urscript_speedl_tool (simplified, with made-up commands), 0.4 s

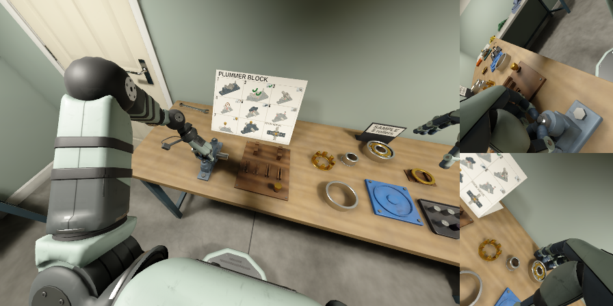R 441 254 219, 0 100 0, 25 0 97, 81, tips 13 -10 103, 18 89 104, 3 90 105, -11 90 102. L -105 520 369, 1 100 -1, -93 1 37, 5, tips 15 -27 90, 15 -52 92, 6 -37 58, -8 -35 51. Base. Head 14 52. Camera 597, 0 79 62, 100 0 0

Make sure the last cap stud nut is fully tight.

right: speedl(in_tool([-0.001, 0.001, 0.000, 0.00, 0.00, 0.00]), a=5)
right: rq_move(0)
right: set_thumb([0.000, 0.000, 0.000])
right: set_index([0.000, 0.000, 0.000])
right: set_middle([0.000, 0.000, 0.000])
right: set_ring([0.000, 0.000, 0.000])
left: speedl(in_tool([0.001, -0.003, 0.000, 0.01, 0.01, 0.34]), a=5)
left: rq_move(255)
left: set_thumb([0.002, -0.006, -0.005])
left: set_index([0.003, 0.008, -0.005])
left: set_middle([0.000, 0.000, -0.003])
left: set_ring([0.000, 0.001, -0.004])
set_base([0.000, 0.000, 0.000])
set_head([0.00, 0.00])
